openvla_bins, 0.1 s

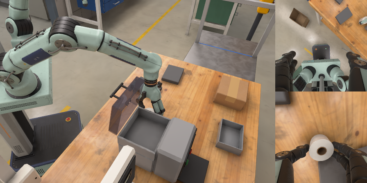R 58 115 992, 0 85 53, 71 38 -60, 64, tips 0 -46 177, 15 41 178, -15 40 178. L -277 -483 988, -3 72 69, 31 66 -68, 152, tips 0 92 177, 15 -91 178, -15 -91 178. Camera 805, 3 -72 -69

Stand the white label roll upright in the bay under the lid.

129 122 122 128 128 128 82 128 130 127 128 126 128 128 127 128 128 128 128 128 128 128 255 128 128 128 128 128 128 128 128 128
